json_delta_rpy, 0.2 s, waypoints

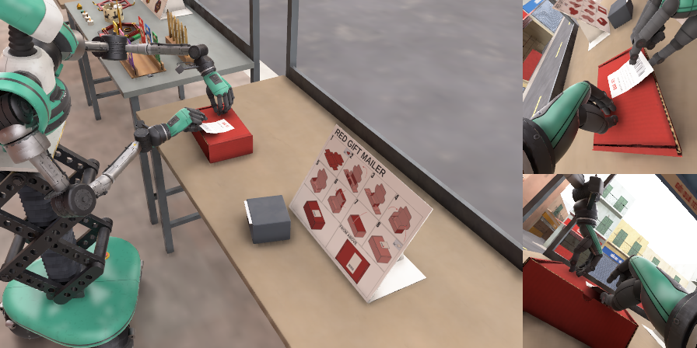R 527 129 108, 76 38 -53, 47 25 85, 12, tips 15 28 125, 15 66 126, 7 43 74, -10 41 66, -21 39 60. L 586 237 91, 3 1 -100, -62 79 -1, 8, tips 15 -35 124, 21 -58 126, 4 -58 126, -12 -59 122, -28 -61 109. Base. Camera 598 -1480 1111, 7 79 -61, 100 -9 0

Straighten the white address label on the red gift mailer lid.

{"right": {"position": {"x": 6.4, "y": -9.5, "z": -0.4}, "thumb": {"thumb_x": -0.1, "thumb_y": 0.6, "thumb_z": 0.2}, "index": {"index_x": -0.1, "index_y": 0.1, "index_z": 0.0}, "middle": {"middle_x": -0.1, "middle_y": 0.2, "middle_z": -0.2}, "ring": {"ring_x": 0.0, "ring_y": 0.1, "ring_z": 0.0}, "little": {"little_x": 0.3, "little_y": -0.1, "little_z": 0.0}}, "left": {"position": {"x": -0.5, "y": 0.3, "z": -2.3}, "rotation": {"roll": 0.1, "pitch": 0.2, "yaw": 0.0}, "thumb": {"thumb_x": -0.3, "thumb_y": 0.3, "thumb_z": 0.7}, "index": {"index_x": 0.0, "index_y": 0.4, "index_z": 0.0}, "middle": {"middle_x": 0.0, "middle_y": -0.1, "middle_z": 0.4}}, "base": {"forward": 0.1, "left": 0.0, "turn_left": 0.0}}
